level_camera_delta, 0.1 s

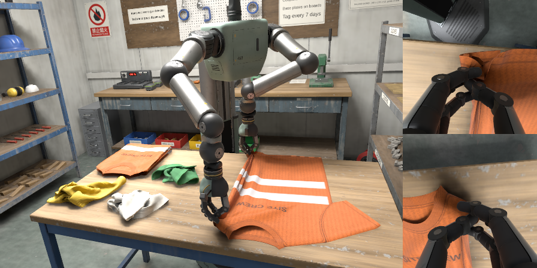R 2 597 874, 0 100 -3, -94 1 33, 0, tips 0 4 139, 23 -10 139, 0 16 149, -23 -6 141. L 189 607 1425, -1 100 -1, 95 0 -32, 0, tips 0 0 141, 23 9 139, 0 -14 148, -23 6 141. Base. Camera 1449, -3 33 94, 100 8 0

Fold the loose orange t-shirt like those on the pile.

R488511504501501500500t500517488i500500500m500471488r500496497 L492506502500501500500t500479485i500500500m500526489r500505497 B500500500
